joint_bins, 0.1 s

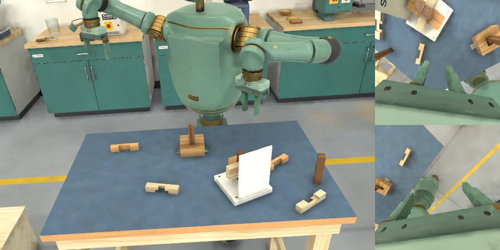R joints 146 57 -119 109 -101 117 -172, 412 -300 365, 0 0 -100, 0 -100 0, 110. L joints 127 87 -110 128 139 -120 70, 337 385 242, -1 -1 -100, -20 -98 1, 40. Torso joints 339. Base. Camera 1253 818 785, -68 -53 -51, -59 81 -6

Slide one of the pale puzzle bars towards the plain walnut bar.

128 128 128 128 128 128 128 255 122 131 127 112 118 134 101 92 128 128 128 128
